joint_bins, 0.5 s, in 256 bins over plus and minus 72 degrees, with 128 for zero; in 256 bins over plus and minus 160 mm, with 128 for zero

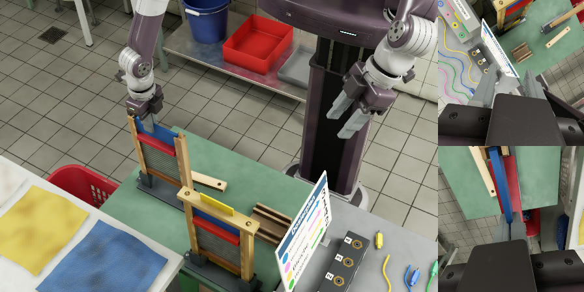R joints 16 63 9 78 1 30 -107, 511 -319 309, 0 1 -100, 100 0 0, 7. L joints 11 6 33 96 39 38 -82, 479 183 552, 29 -34 -90, -67 -74 7, 43. Torso joints 979. Base. Camera 1184 375 1305, -53 -38 -76, -53 85 -5

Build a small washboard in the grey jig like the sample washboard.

128 130 128 127 128 128 128 0 128 128 128 128 128 128 128 117 128 128 128 128
